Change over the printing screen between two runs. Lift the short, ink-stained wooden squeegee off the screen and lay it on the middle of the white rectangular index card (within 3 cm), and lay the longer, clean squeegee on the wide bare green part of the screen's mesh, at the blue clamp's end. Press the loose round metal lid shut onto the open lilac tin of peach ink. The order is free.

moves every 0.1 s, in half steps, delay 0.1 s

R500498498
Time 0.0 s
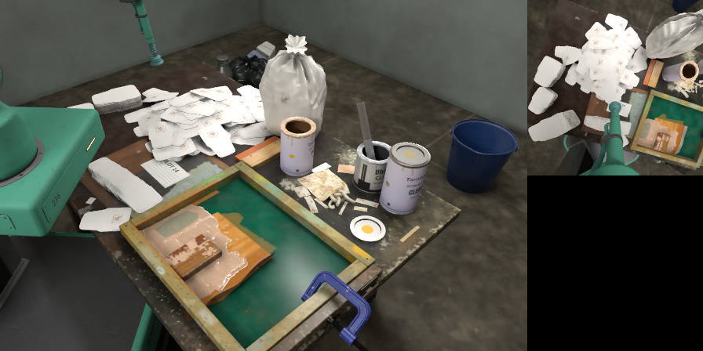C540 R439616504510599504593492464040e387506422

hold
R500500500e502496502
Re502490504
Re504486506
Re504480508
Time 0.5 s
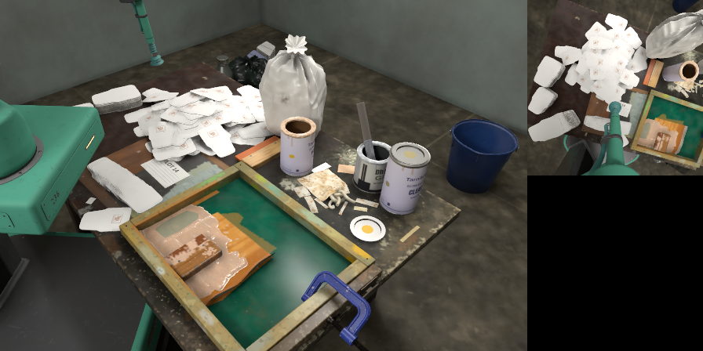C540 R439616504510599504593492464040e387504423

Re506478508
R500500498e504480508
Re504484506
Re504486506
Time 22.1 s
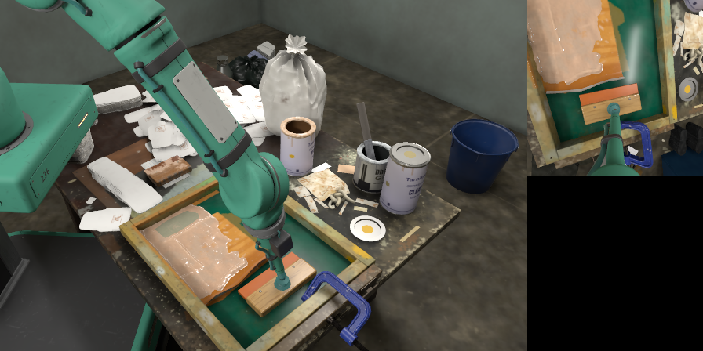C540 R513679387517598513574478564000e441530394

hold
Re516490493
hold
hold
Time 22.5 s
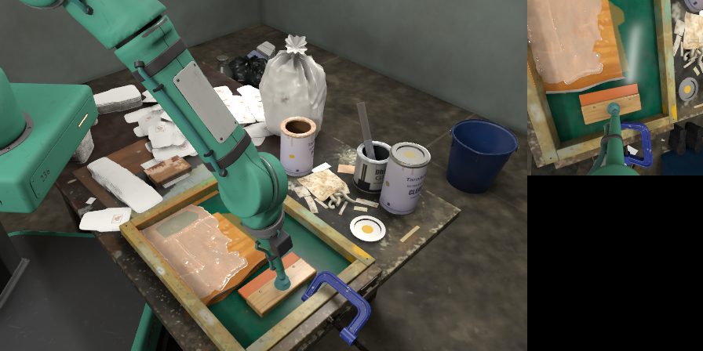C540 R513679387518598513574478564040e442529394

hold
R498500502
R500484502502502496500
R502464504502502492500
R510436510501500486500
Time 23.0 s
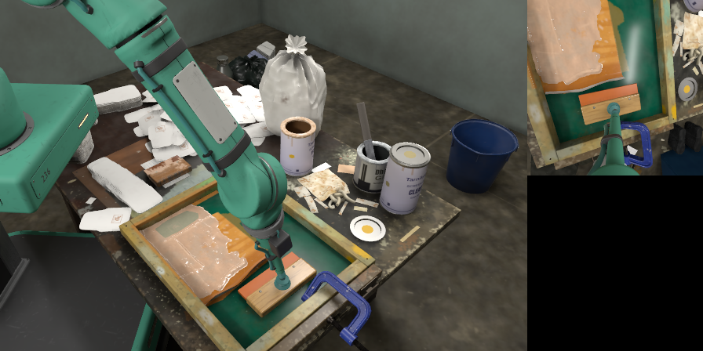C540 R513677387520597514574476563040e439527394

R519416517501500482500
R537416530501502480500
R554434546501502482500
R569460559499500486500
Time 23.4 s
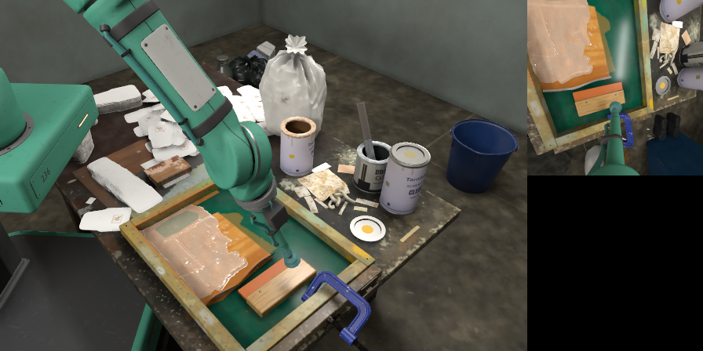C540 R519661392533593513570466562040e431518400

R579482566496500492500
R573498561496502500500
R562502551496502506500
R552504544496500508500
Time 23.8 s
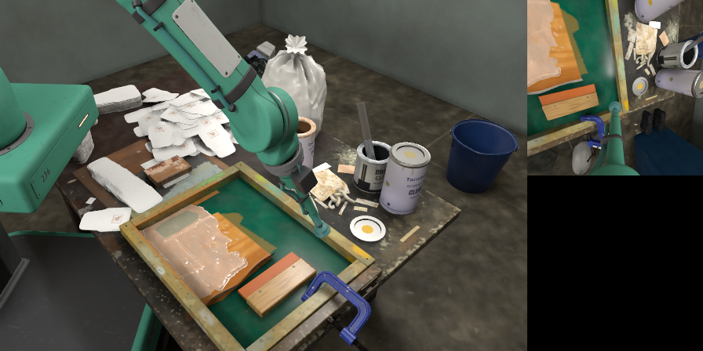C540 R535658406536593510570466563040e442518406

R550506542496500510500
R548510542495500514500
R548512540495500516500
R546514538495500518500
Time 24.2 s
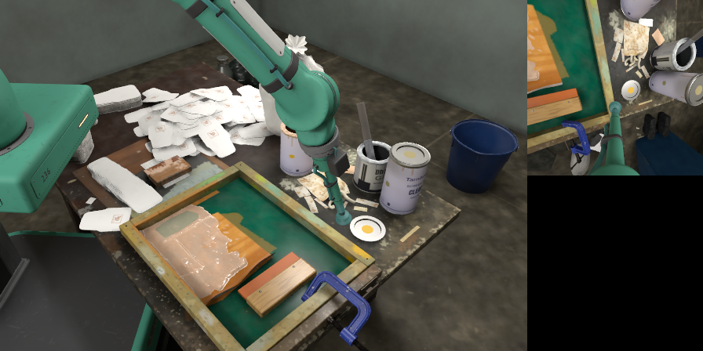C540 R547660415527596507573475564040e455525411

R539518534495500516500
R533522527495500514500
R529524525497500512500
R529524523497500512500
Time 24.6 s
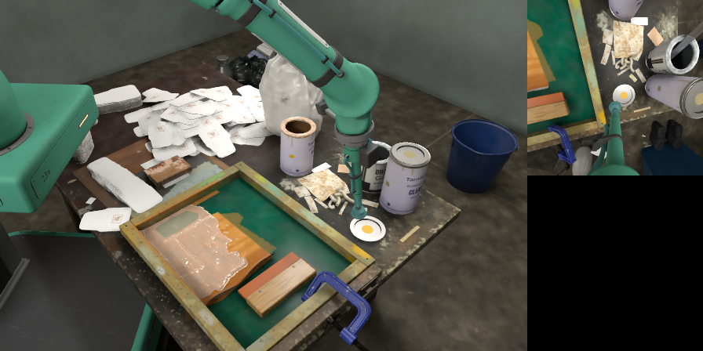C540 R555665422514599503575487565040e466536416

R523530521497500512500
R519538517498500510500
R517542515498500510500
R513538513498500508500e528560509
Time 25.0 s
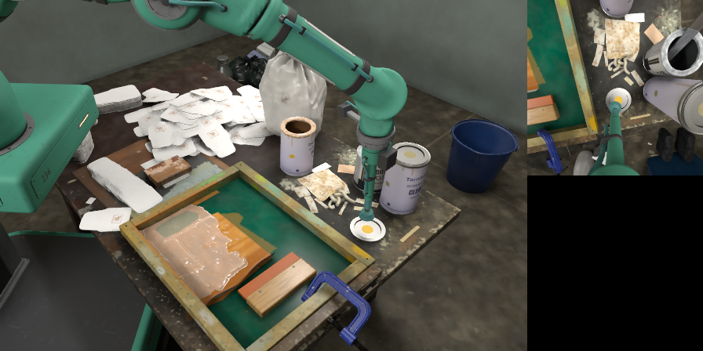C540 R560672426505600501576496565040e473552419

R510534508500500506500
R506522504
R502508502500500500500
hold
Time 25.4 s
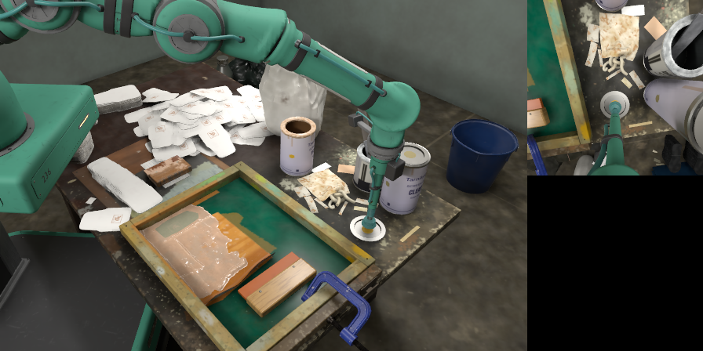C540 R562679428500600501576499565040e476560420

hold
R498498500500500500460
R498500500
R500504500
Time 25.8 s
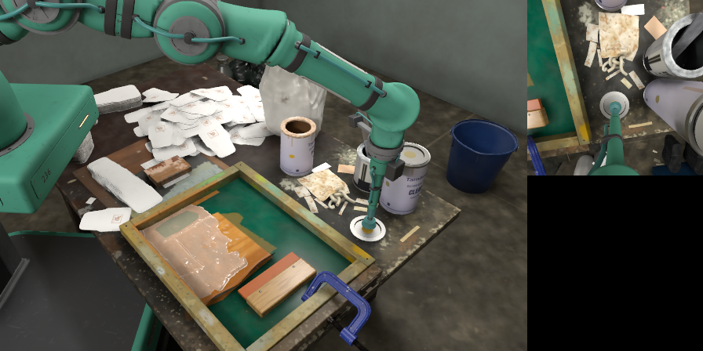C540 R562679428500600500576500565040e476560420

R500506498
R498508498
R498508500
R498508500
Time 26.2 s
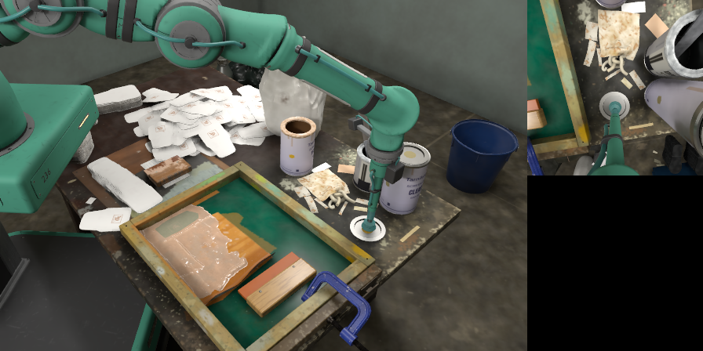C540 R562682428500600500576500565000e476562420

R498506500
R500506500
R502508500
R500500500
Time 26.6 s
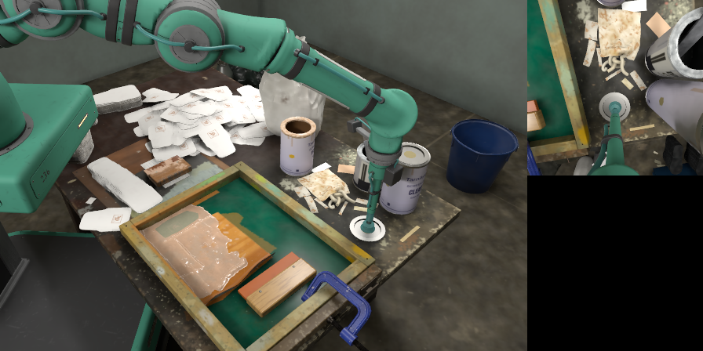C540 R562682428500600500576500565000e476563420

hold
hold
hold
hold
hold
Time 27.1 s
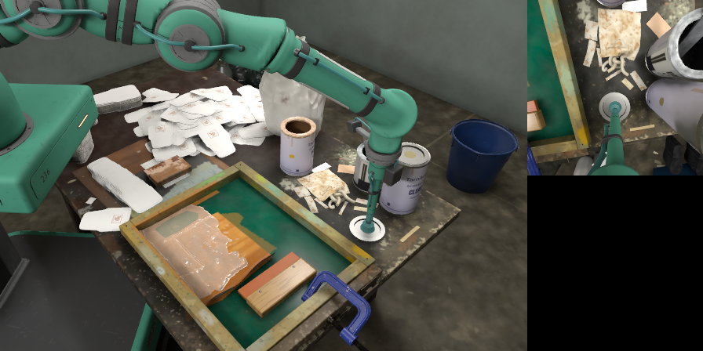C540 R562682428500600500576500565000e476563420

R502480498
R500456500
R496430510
R485420523
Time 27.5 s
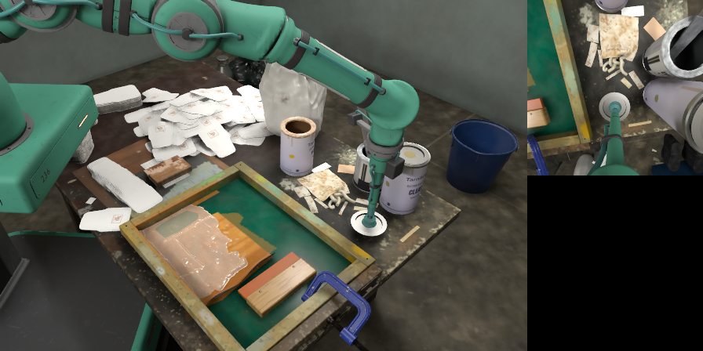C540 R561672429501600500576499565000e475555420

R474416539
R464424552
R459432562
R457438566
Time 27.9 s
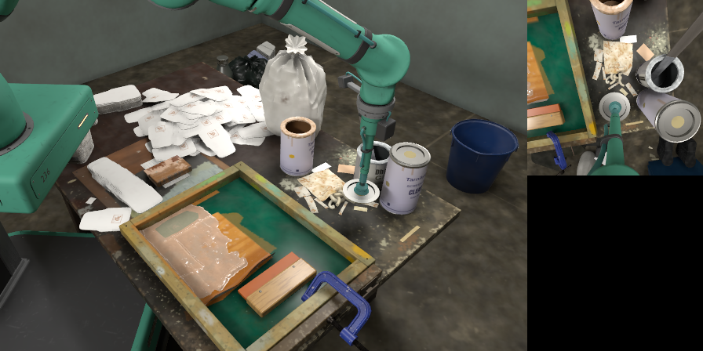C540 R555657439501600500576499565000e470536426

R455440568
R455440570
R455444572
R453450574
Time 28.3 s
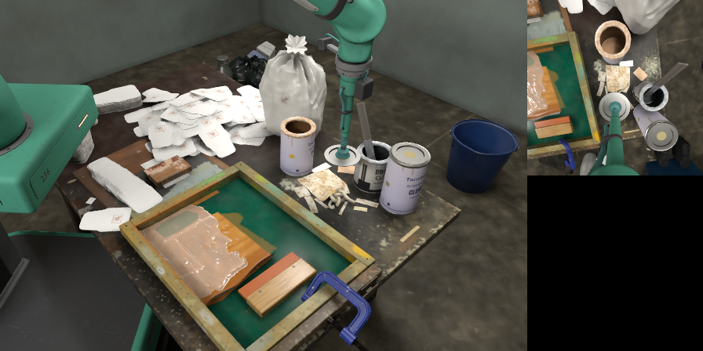C540 R545644455501600500576499565000e462523433

R449462578
R448472582
R446486584
R448498582
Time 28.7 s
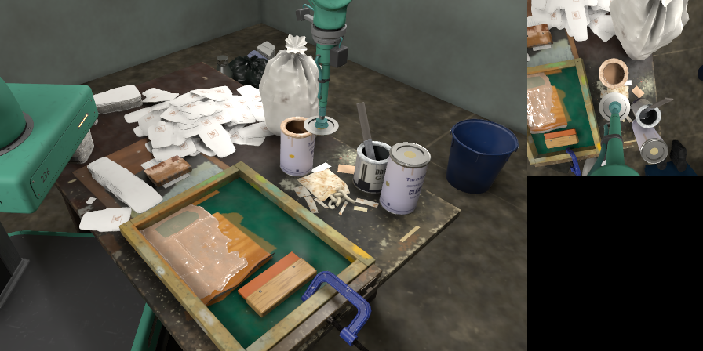C540 R534638473501600500576499565000e455516441

R455510572
R464520556502500502500
R476526535
R491528516
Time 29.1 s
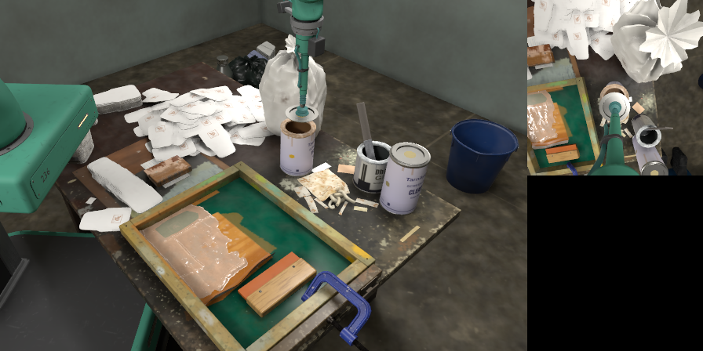C540 R526642485500600500576500565000e452517448

R498518504
hold
hold
hold
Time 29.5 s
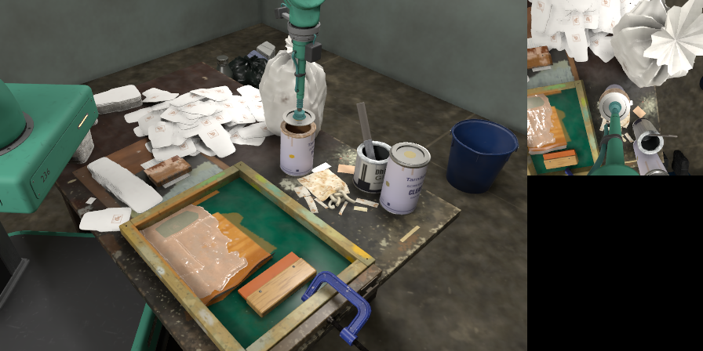C540 R525644486500600501576500565000e452518448

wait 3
R504500500
hold
R502500498
hold
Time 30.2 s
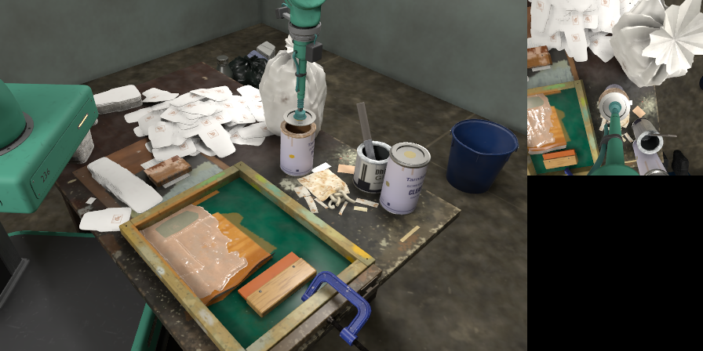C540 R526644486500600501576500565000e452519448

hold
R500502500
R500506502
R498508502
R498508500
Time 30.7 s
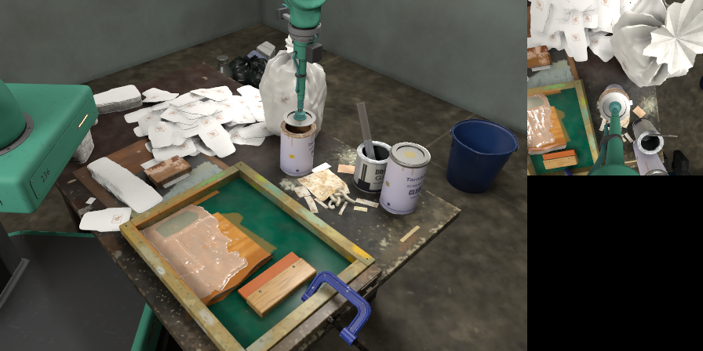C540 R526645486500600501576500565000e452519448

R498510500
R500510500
R500510502
R500508502
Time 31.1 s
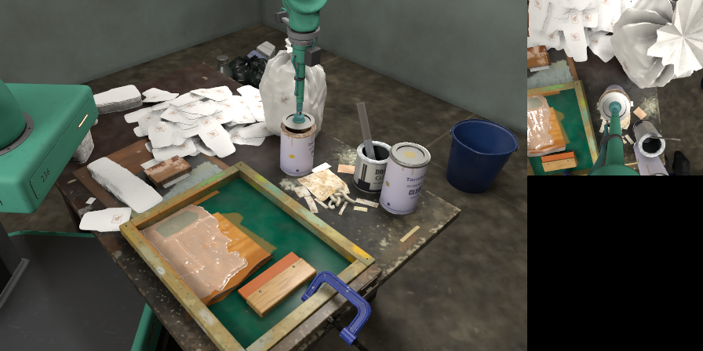C540 R525647486500600501576500565000e453520449

R498508500
R500508498
R500508498
R500508500
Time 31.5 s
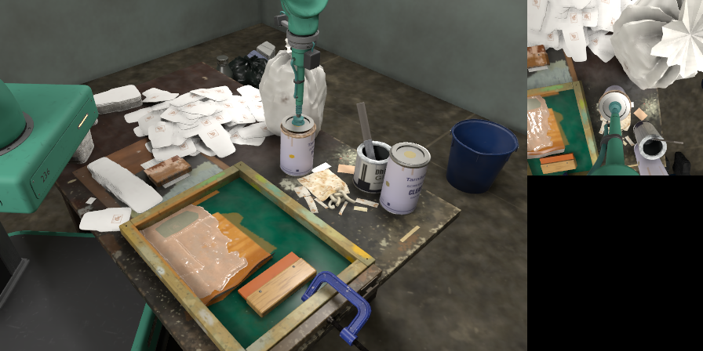C540 R525649486500600501576500565000e453521449

R500508500
R502508500
R502508500
R500512500
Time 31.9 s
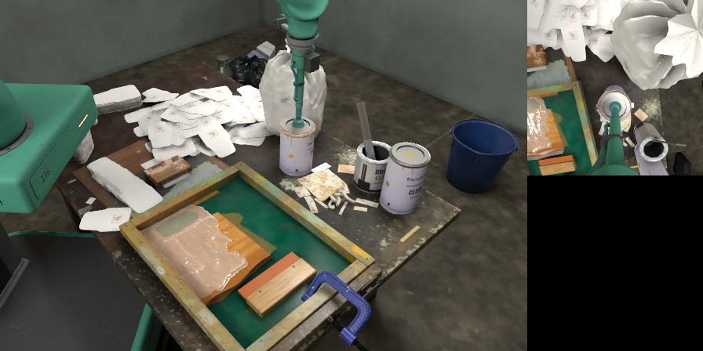C540 R525651486500600500576500565000e453522449

R500516498
R498520498
R498524498
R498528498
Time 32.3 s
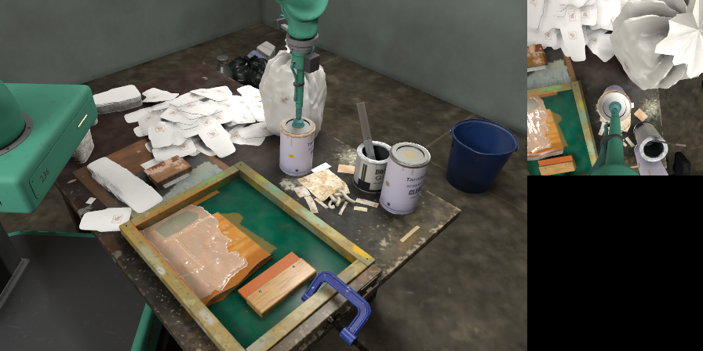C540 R525651486501600501576499565000e453522449

R498532498
R498536498
R496540498
R496542496
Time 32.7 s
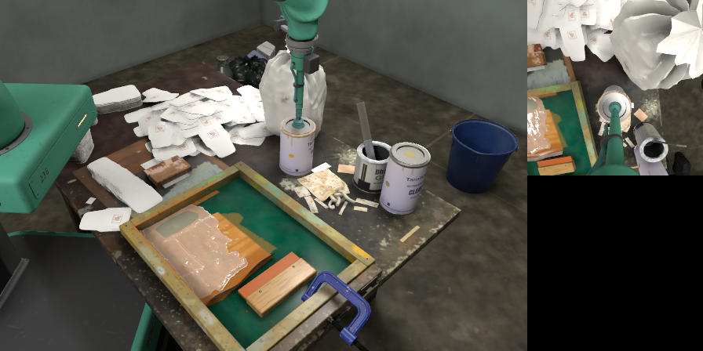C540 R525652487501600501576499565000e454523449

R496542496
R494544496
R494544496
R494544496
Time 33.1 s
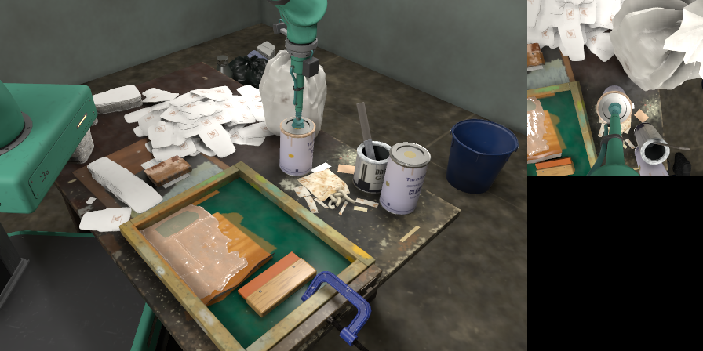C540 R525654486501600501576498565000e454524449

R494546496
R494546496
R500500500
hold
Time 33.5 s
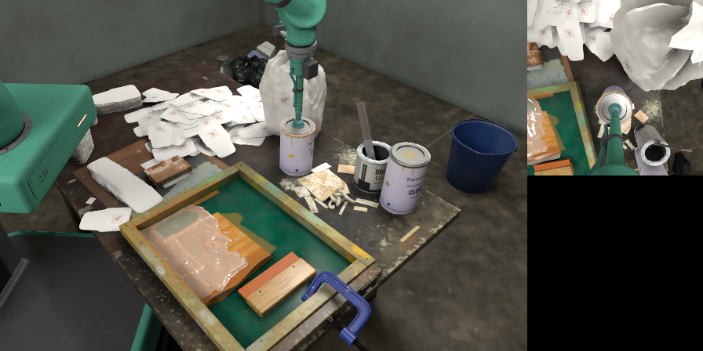C540 R525654486501600501576498565000e454524449

R500502500500500500500
hold
R500502498
hold
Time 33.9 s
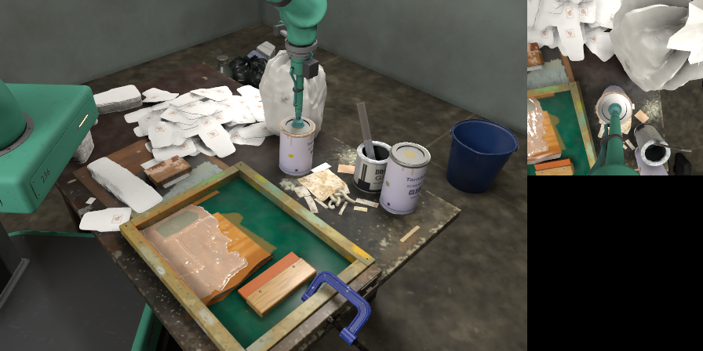C540 R525654487501600501576499565000e454524449

R500502498498500502530
hold
hold
hold
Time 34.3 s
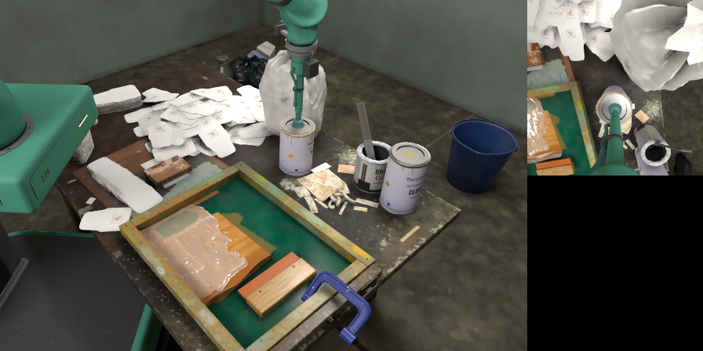C540 R525654486500600500576499565040e454524450

hold
R498504498
R498492498502498498500
R498470498504498492500
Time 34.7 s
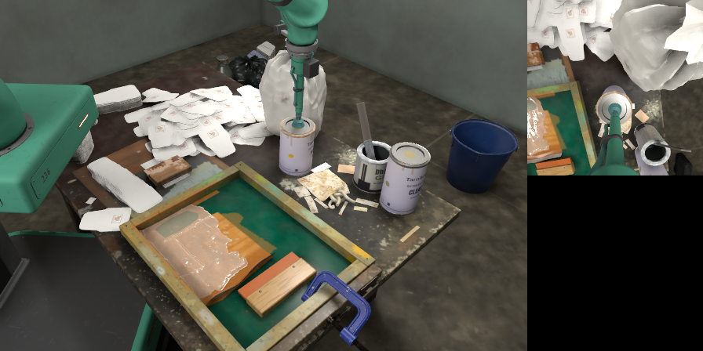C540 R525653487501600501576499565040e453523449

R496446496509500486500
R492430496511500480500
R490422494511500476500
R484428491513500477500
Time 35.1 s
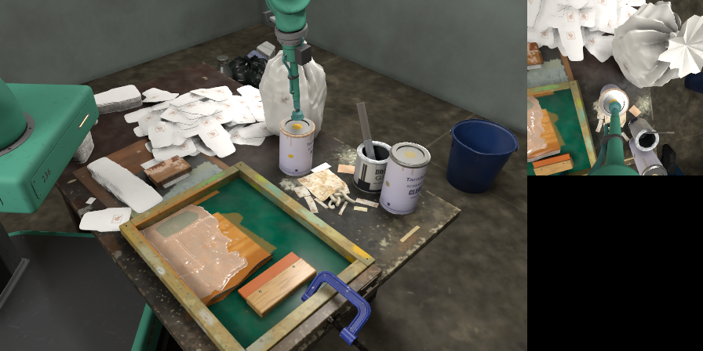C540 R524640486515599508574483565040e443509444

R482438489513500479500
R484454491509500482500
R490470494507500488500
R494486496502500494500
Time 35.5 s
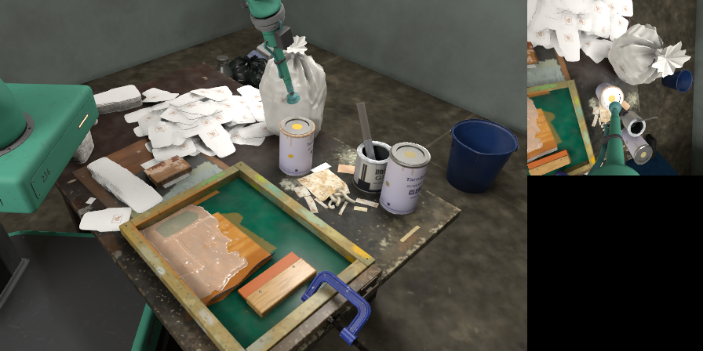C540 R521630484529595515571468563040e431499438

R498494498
hold
hold
hold
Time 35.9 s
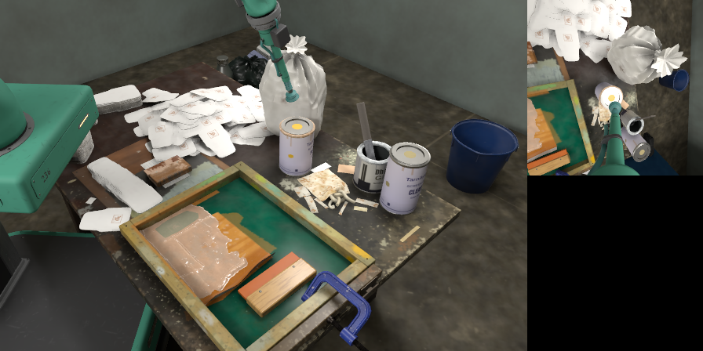C540 R521630484529594515571468563040e430499438

hold
hold
hold
hold
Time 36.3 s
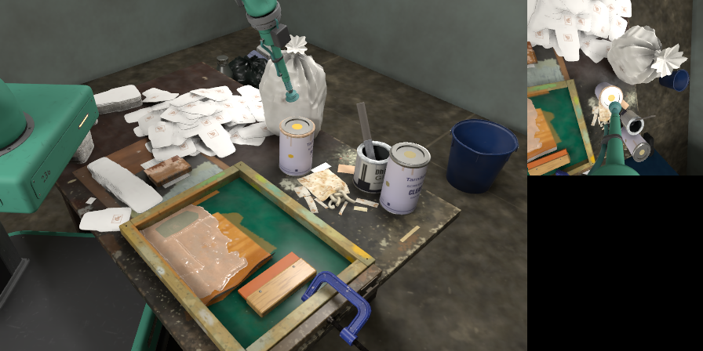C540 R521630484529594515571468563040e431499438

hold
hold
hold
hold
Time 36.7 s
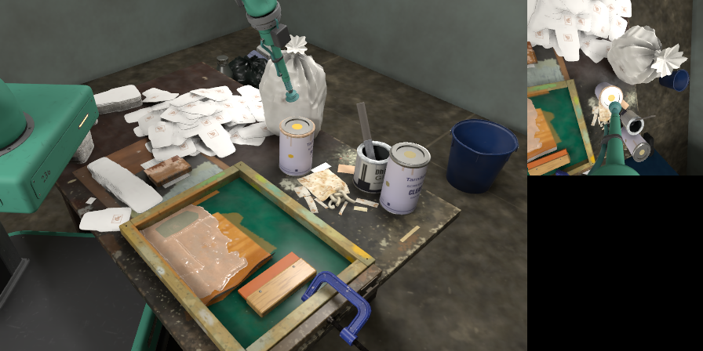C540 R521630484529594515571468563040e431499438

done
